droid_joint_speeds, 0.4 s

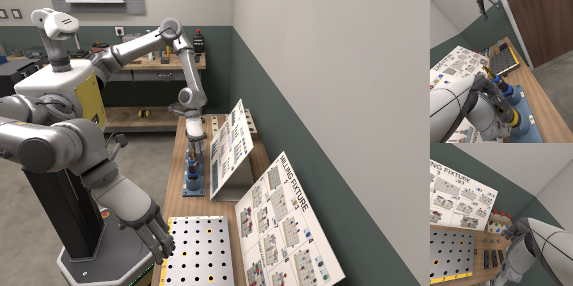R joints 46 133 -61 108 -81 44 -141, 413 -617 294, 0 0 -100, 81 -59 0, 104, tips 9 -10 133, 25 112 135, 7 113 135, -11 113 131. L joints 111 33 -125 103 -27 8 134, 515 -91 126, -1 1 -100, -19 98 1, 48, tips 13 -19 134, 25 -83 136, 6 -83 136, -11 -83 132. Torso joints 686. Base. Camera 524 -952 735, 8 83 -55, 100 -10 0

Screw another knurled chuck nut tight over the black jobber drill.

[0.00, 0.00, 0.01, 0.00, -0.01, 0.00, 0.01, 0.00, 0.000, 0.000, 0.000, 0.000, 0.000, 0.000, 0.000, 0.000, 0.000, 0.000, 0.000, 0.000, 0.06, -0.02, -0.07, 0.04, 0.03, -0.09, 0.08, 0.54, 0.000, 0.000, 0.000, 0.000, 0.000, 0.000, 0.000, 0.000, 0.000, 0.000, 0.000, 0.000, 0.000, 0.000, 0.000, 0.000]
